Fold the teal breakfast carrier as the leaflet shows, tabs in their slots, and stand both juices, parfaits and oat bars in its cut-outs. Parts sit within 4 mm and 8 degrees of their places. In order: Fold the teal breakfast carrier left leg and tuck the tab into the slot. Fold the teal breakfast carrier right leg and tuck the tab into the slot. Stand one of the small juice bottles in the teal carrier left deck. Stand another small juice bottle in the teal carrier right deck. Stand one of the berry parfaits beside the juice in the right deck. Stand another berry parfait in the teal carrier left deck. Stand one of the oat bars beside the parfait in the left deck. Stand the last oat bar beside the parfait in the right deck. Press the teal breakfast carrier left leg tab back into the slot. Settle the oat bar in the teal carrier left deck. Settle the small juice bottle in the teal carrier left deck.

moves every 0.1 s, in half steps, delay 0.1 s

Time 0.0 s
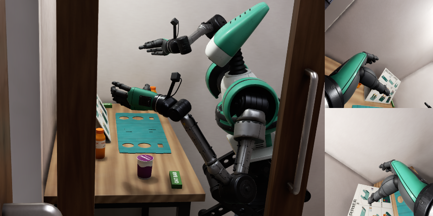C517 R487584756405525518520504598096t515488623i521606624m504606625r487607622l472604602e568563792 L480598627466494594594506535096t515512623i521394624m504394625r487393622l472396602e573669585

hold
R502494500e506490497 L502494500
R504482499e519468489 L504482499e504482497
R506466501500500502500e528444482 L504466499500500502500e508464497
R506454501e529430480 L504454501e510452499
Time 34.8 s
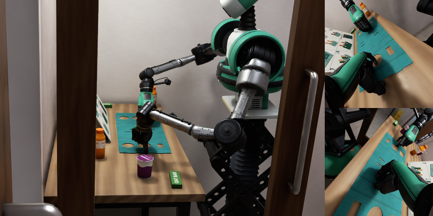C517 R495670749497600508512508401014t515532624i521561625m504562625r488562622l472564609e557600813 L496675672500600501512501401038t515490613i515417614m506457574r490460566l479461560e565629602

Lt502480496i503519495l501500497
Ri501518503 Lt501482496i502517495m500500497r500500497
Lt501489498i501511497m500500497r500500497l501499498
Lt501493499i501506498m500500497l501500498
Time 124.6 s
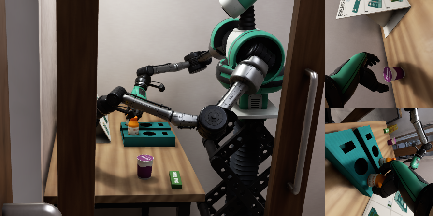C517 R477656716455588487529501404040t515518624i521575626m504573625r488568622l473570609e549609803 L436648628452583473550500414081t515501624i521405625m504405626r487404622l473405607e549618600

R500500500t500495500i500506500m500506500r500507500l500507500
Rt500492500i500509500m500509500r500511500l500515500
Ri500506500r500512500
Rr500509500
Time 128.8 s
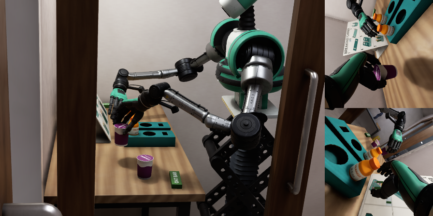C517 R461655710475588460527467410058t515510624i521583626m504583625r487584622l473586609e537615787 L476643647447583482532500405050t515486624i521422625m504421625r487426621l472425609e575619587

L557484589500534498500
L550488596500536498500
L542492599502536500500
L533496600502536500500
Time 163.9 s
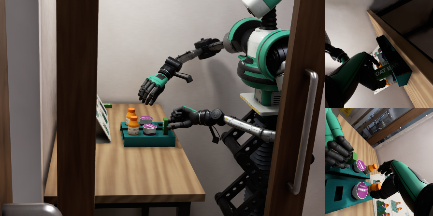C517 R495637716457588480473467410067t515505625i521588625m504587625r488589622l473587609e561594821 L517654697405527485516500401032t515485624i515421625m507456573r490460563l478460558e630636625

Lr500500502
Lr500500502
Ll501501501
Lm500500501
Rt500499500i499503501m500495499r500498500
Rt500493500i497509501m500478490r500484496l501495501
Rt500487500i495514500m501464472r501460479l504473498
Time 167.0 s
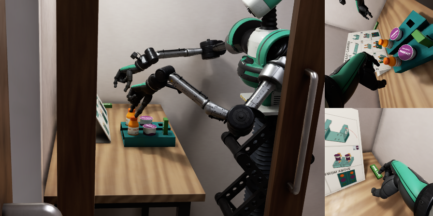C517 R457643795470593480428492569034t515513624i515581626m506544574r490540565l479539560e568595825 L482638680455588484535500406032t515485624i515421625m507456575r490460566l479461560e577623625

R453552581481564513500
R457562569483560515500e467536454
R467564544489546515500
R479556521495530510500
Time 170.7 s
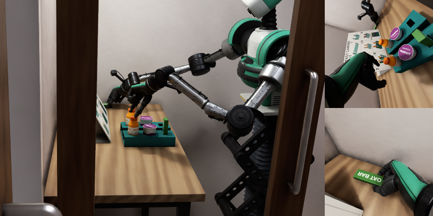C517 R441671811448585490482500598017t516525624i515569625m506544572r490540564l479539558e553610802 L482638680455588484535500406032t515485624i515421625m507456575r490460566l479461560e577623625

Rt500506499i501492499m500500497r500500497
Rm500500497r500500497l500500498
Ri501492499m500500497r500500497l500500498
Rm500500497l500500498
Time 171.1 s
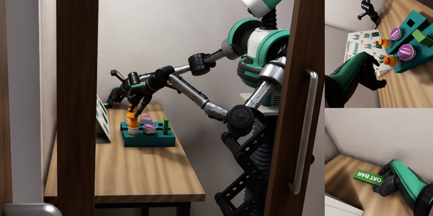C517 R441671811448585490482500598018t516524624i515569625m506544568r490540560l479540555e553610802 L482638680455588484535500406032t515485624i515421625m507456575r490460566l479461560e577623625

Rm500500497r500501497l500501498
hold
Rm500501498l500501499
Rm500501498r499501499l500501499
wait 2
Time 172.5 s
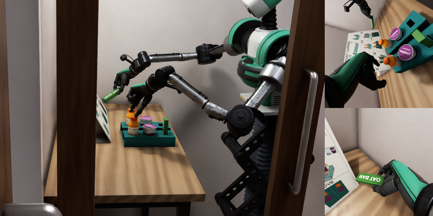C517 R455647799473594482441499581017t517524624i515568625m506545563r490543556l478541551e562600819 L482638680455588484535500406032t515485624i515421625m507456575r490460566l479461560e577623625

R548460437524432476500
R548466433527434478500
R547468431527434482500t501517496
R549472428529434486500e496480506
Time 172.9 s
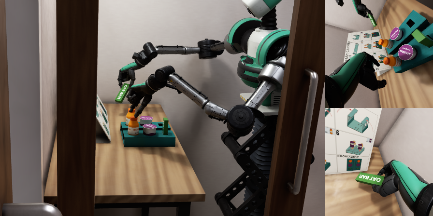C517 R466639785496600493410499543016t517525624i515568625m506545563r490543556l478541551e564595823 L482638680455588484535500406032t515485624i515421625m507456575r490460566l479461560e577623625

R553478426532434492500
R555482424532434496500
R555484422532434500500
R555486422530436504500
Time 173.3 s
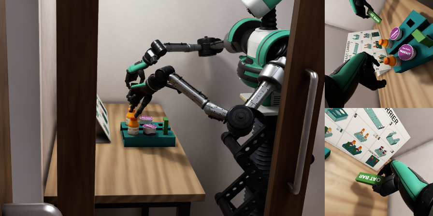C517 R477635770498599516400499494016t517525624i515568625m506545563r490543556l478541551e564592824 L482638680455588484535500406032t515485624i515421625m507456575r490460566l479461560e577623625

R557490424531436508500
R557492426529434512500
R555494428527434514500
R555498430525436518500
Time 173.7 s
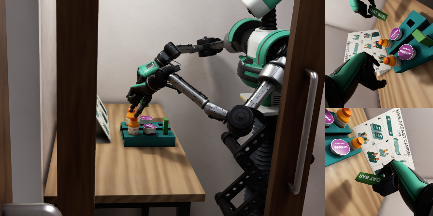C517 R489633754478592534415499447016t517525624i515568625m506545563r490543556l478541551e563592824 L482638680455588484535500406032t515485624i515421625m507456575r490460566l479461560e577623625

R554502434522436523500
R552504438518436525500e515492513
R552504440516436527500
R550506440514436527500
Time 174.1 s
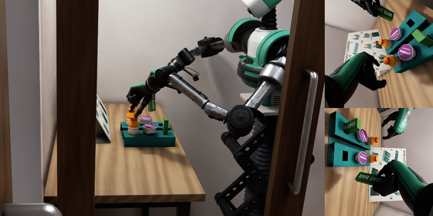C517 R499633739447579530450499414015t517526624i515568625m506545563r490543556l478541551e565592825 L482638680455588484535500406032t515485624i515421625m507456575r490460566l479461560e577623625

R550512442510436529500
R546514447504434530500t500516496
R541518457502436530500
R530520468498442528500
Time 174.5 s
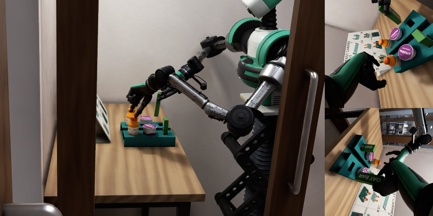C517 R508634726422562503496500400016t517525624i515568625m506545563r490543556l478541551e570592828 L482638680455588484535500406032t515485624i515421625m507456575r490460566l479461560e577623625

R515514483497464516500
R504506496
R498502500500498500500t499514496i502486496
Rt499509498i502492498m500500499r500501499
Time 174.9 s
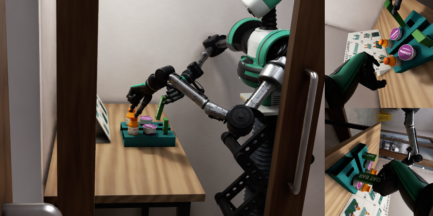C517 R511636722417553485518500402017t516524624i515568625m506545563r490543556l478541551e573590830 L482638680455588484535500406032t515485624i515421625m507456575r490460566l479461560e577623625

R500500502t498507499i501494499
hold
Rt500508499i501493499
hold
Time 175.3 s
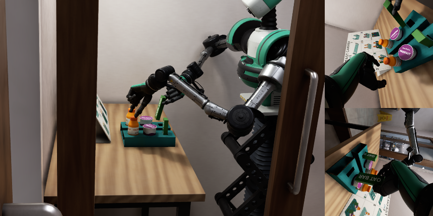C517 R511637722417553485518500402018t515524624i515570625m506545562r490543556l478541551e573590830 L482638680455588484535500406032t515485624i515421625m507456575r490460566l479461560e577623625

Rt501508498i501491498m500500501
R500502500501502492500t501509498
R498504498503502484500t501511498i501489498
R498504498503502482500
R500504500503502482500t501512497i502488497
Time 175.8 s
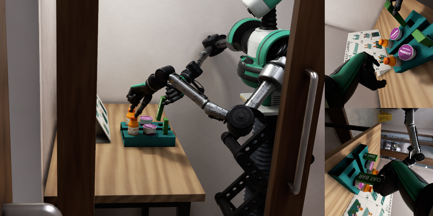C517 R511637722420558486517500401018t515524624i515569625m506545563r490543556l478541551e572590829 L482638680455588484535500406032t515485624i515421625m507456575r490460566l479461560e577623625

R500504500503502482500t501511498i502489498
R498504500503502482500
hold
R500500500500500496500
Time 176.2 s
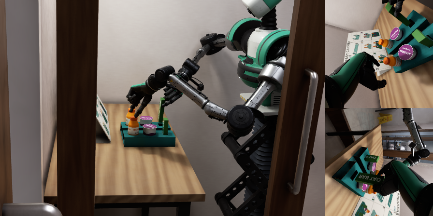C517 R511639722429569489515500401018t515524625i515569626m506545563r490543556l478541551e569588828 L482638680455588484535500406032t515485624i515421625m507456575r490460566l479461560e577623625

hold
hold
hold
R500502498500500498500
R500506498500502496500
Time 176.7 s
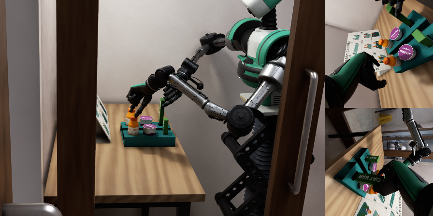C517 R511639722430570488515499401018t515524625i515569626m506545563r490543556l478541551e568588828 L482638680455588484535500406032t515485624i515421625m507456575r490460566l479461560e577623625

R500508498500502496500
R500506498500500496500
R500502498500500496500
R500500500
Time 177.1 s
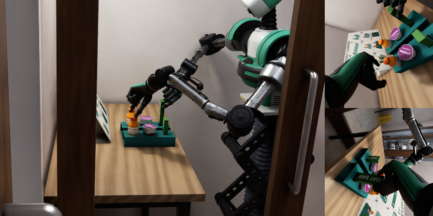C517 R511641721432572489515498401018t515524625i515569626m506545563r490543556l478541551e568588827 L482638680455588484535500406032t515485624i515421625m507456575r490460566l479461560e577623625

hold
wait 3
R502500500
Rt502511497
hold
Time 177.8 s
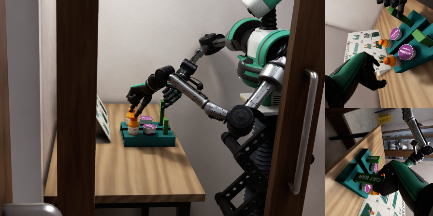C517 R511641721433573489514498401018t515524625i515569626m506545563r490543556l478541551e567588827 L482638680455588484535500406032t515485624i515421625m507456575r490460566l479461560e577623625

hold
R500500500
R500504500
R502508500
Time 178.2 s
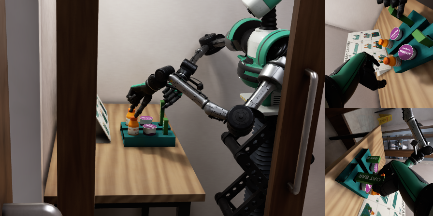C517 R511641722433573489514498401017t517524624i515569626m506545563r490543556l478541551e567588827 L482638680455588484535500406032t515485624i515421625m507456575r490460566l479461560e577623625

R502508500
R500508500
R500508500
R500498500t501513497i501487496
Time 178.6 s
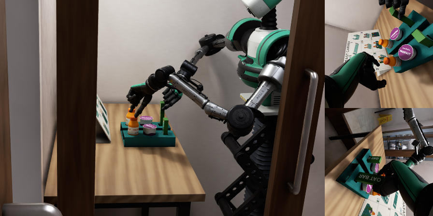C517 R511643722432573489515498401018t516524624i515569626m506545563r490543556l478541551e568589827 L482638680455588484535500406032t515485624i515421625m507456575r490460566l479461560e577623625

R500496500t502514497i502485496
Ri502486496
hold
hold
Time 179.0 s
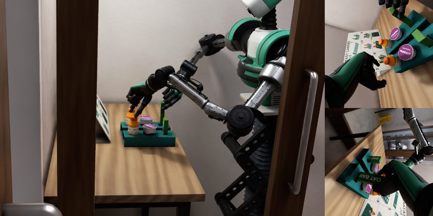C517 R511642721433573489514498401017t517524624i515568625m506545563r490543556l478541551e568589827 L482638680455588484535500406032t515485624i515421625m507456575r490460566l479461560e577623625

hold
R498496502t500510498i501491498m500500499
R498494502502500500500t500509498i501492498
R496494502504502500500t500508499i501493499
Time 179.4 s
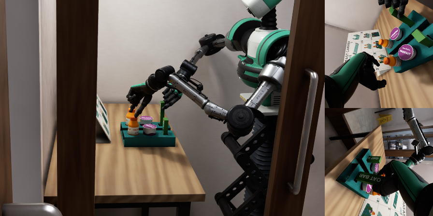C517 R511642722433573489514498401018t517524624i515569625m506545563r490543556l478541551e568589827 L482638680455588484535500406032t515485624i515421625m507456575r490460566l479461560e577623625

R498496502m500500501r500500501
Rt500507499
Rm500500502r500499501l500500501
Ri501493499r500499501
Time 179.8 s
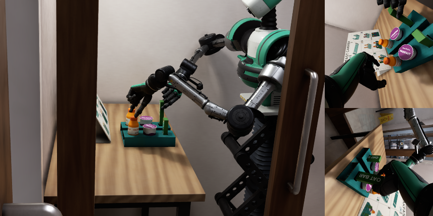C517 R510641722433573491514500401018t517524625i515569625m506545564r490543557l478541551e567589827 L482638680455588484535500406032t515485624i515421625m507456575r490460566l479461560e577623625

hold
Rm500500501r500500501
Rl501499501
hold
R500500500502500502500t499506499m500500501
R500500502504500502500
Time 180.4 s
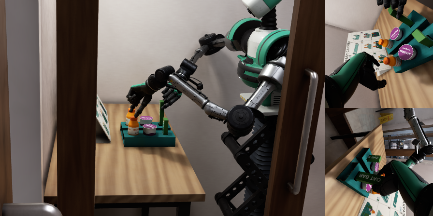C517 R510641722432573491514500401018t517524625i515570626m506545565r490542558l479540553e567589827 L482638680455588484535500406032t515485624i515421625m507456575r490460566l479461560e577623625

R500500502
R500502500
R500504500
R500506500
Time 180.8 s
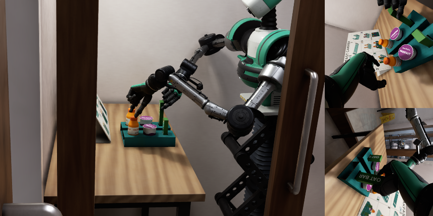C517 R510642723432573492514502401018t516524625i515570626m506545566r490542558l479540553e567589827 L482638680455588484535500406032t515485624i515421625m507456575r490460566l479461560e577623625

R500506500
R502506500
R500508500
R500498500t502508498i501492498
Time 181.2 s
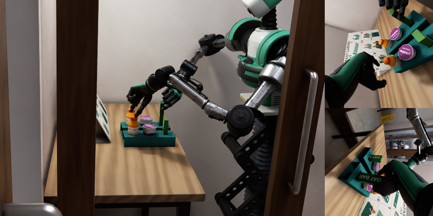C517 R510643722432573492514502401018t514524625i515570626m506545566r490542558l479540553e567589827 L482638680455588484535500406032t515485624i515421625m507456575r490460566l479461560e577623625

hold
Rm500500499
Rl500501499
R500498500
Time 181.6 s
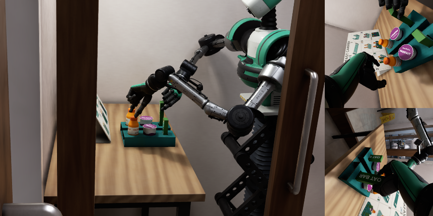C517 R510643722432573492514502401018t516524624i515569625m506545565r490542558l478541553e567589827 L482638680455588484535500406032t515485624i515421625m507456575r490460566l479461560e577623625

hold
R500498500t501506499i501494499
R500496498m500500501l500500501
R500496496t500506499
hold
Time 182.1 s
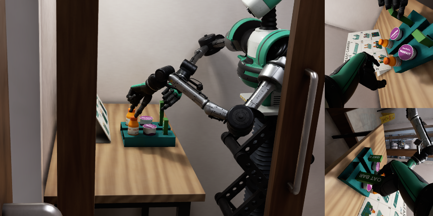C517 R510642722432573492514502401018t517524624i515569625m506545565r490542558l478541553e567589827 L482638680455588484535500406032t515485624i515421625m507456575r490460566l479461560e577623625

R500500498
R500502498
R502504500
R502504500
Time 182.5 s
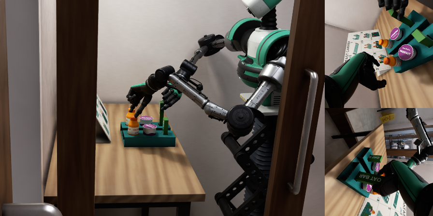C517 R510643722432573492514502401018t516524624i515569625m506545566r490542558l478541553e566590826 L482638680455588484535500406032t515485624i515421625m507456575r490460566l479461560e577623625

R500504500
R500506500
R500508502
R500498502t502507499i501492498
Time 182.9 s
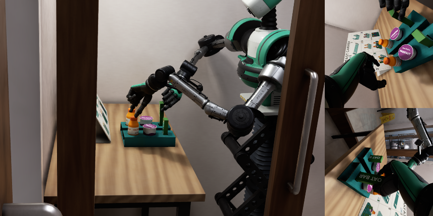C517 R510644722432573492514502401018t515524624i515570625m506545566r490542558l478541553e566590826 L482638680455588484535500406032t515485624i515421625m507456575r490460566l479461560e577623625

hold
Rm500500499
Rt500508499l501500499
hold
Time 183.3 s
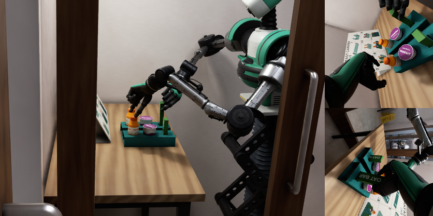C517 R510643722432573492514502401018t517523625i515569625m506545565r490542558l478541553e567590826 L482638680455588484535500406032t515485624i515421625m507456575r490460566l479461560e577623625

hold
Rt500507498i500494499
R502502500m500500501l500500501
R502504500
R500506500
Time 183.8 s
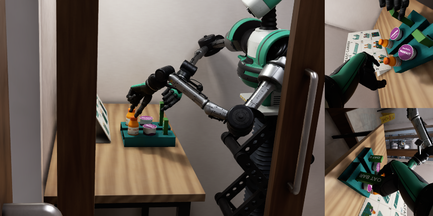C517 R510643722432573492514502401018t517524624i515569625m506545565r490542558l479541553e567590826 L482638680455588484535500406032t515485624i515421625m507456575r490460566l479461560e577623625

R500506500
R500508500
R500506500
hold
